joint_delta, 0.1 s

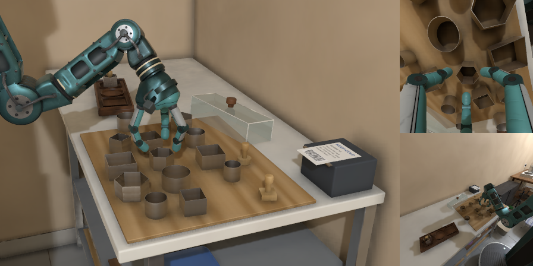R joints 54 11 116 -29 -94 -140, 269 -347 74, 4 -5 -100, 23 97 -4, 63, tips 0 -40 152, 34 20 153, -34 20 153. Torso joints 667. Camera -629 -808 541, 85 35 -40, 39 -92 2

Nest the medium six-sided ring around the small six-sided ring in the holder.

R490484467484535535489t500505500i495497500m505497500
